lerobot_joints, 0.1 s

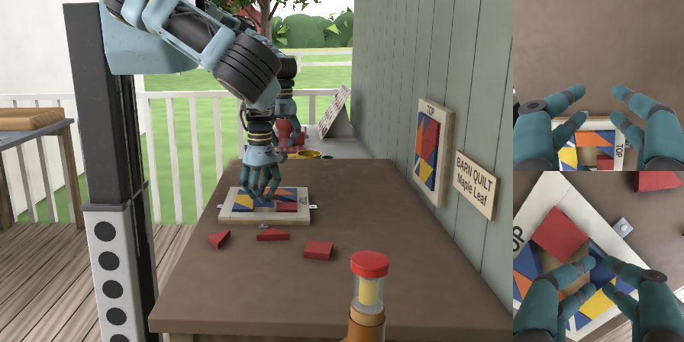R joints 61 28 -109 112 -128 72 50, 288 -56 61, 0 0 -100, -71 -70 0, 6, tips 19 -11 130, 19 12 130, -19 12 130, -19 -11 130. L joints 63 67 -96 125 -118 72 61, 340 238 131, 0 0 -100, 100 -4 0, 29, tips 18 23 131, 19 -23 131, -19 -23 131, -19 23 131. Torso joints 895. Base. Camera 365 -1114 446, -8 95 -29, 100 7 -3
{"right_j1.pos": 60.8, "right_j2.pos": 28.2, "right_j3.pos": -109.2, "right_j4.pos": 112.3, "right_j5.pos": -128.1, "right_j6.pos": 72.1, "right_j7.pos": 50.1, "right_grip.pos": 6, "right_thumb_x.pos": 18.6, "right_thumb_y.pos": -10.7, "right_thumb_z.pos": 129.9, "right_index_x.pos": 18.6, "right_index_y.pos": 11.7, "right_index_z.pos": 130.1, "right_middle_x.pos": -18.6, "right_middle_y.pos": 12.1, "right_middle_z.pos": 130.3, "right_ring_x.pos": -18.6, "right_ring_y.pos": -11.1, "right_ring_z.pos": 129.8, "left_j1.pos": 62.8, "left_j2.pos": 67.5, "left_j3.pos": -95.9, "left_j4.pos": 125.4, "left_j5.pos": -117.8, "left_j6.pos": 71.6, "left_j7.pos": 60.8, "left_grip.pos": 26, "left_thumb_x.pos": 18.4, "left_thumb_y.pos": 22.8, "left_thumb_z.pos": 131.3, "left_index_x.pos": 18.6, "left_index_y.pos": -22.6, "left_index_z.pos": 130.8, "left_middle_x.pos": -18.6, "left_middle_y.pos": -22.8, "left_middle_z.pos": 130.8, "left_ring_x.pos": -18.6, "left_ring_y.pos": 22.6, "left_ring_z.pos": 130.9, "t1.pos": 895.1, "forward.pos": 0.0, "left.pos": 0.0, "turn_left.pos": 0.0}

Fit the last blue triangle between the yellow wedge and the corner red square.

{"right_j1.pos": 60.7, "right_j2.pos": 28.0, "right_j3.pos": -109.5, "right_j4.pos": 111.7, "right_j5.pos": -128.7, "right_j6.pos": 71.7, "right_j7.pos": 49.6, "right_grip.pos": 0, "right_thumb_x.pos": 18.6, "right_thumb_y.pos": -2.8, "right_thumb_z.pos": 126.8, "right_index_x.pos": 18.6, "right_index_y.pos": -0.3, "right_index_z.pos": 124.9, "right_middle_x.pos": -18.6, "right_middle_y.pos": -0.9, "right_middle_z.pos": 125.0, "right_ring_x.pos": -18.6, "right_ring_y.pos": 0.8, "right_ring_z.pos": 124.7, "left_j1.pos": 62.8, "left_j2.pos": 67.5, "left_j3.pos": -95.9, "left_j4.pos": 125.4, "left_j5.pos": -117.8, "left_j6.pos": 71.6, "left_j7.pos": 60.7, "left_grip.pos": 26, "left_thumb_x.pos": 18.4, "left_thumb_y.pos": 22.6, "left_thumb_z.pos": 131.2, "left_index_x.pos": 18.6, "left_index_y.pos": -22.7, "left_index_z.pos": 130.8, "left_middle_x.pos": -18.6, "left_middle_y.pos": -22.8, "left_middle_z.pos": 130.6, "left_ring_x.pos": -18.6, "left_ring_y.pos": 23.7, "left_ring_z.pos": 130.7, "t1.pos": 895.1, "forward.pos": -0.1, "left.pos": -0.1, "turn_left.pos": 0.0}
